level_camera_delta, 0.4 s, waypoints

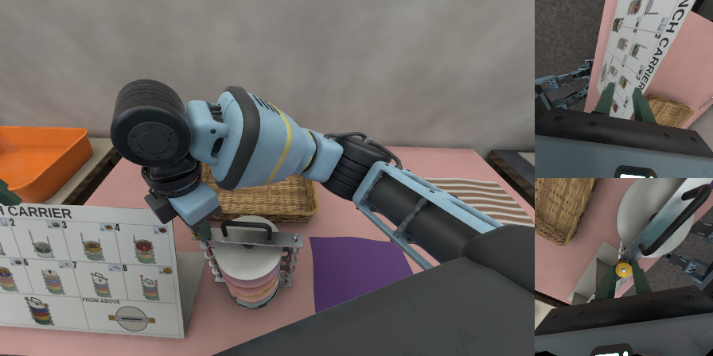R -121 327 195, -1 100 0, 73 1 -68, 27. L -375 239 170, 0 100 0, -7 0 100, 32. Base. Head -18 46. Camera 1370, 0 72 70, 100 0 0

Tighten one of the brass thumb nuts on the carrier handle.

R500500499500500500515 B500500500
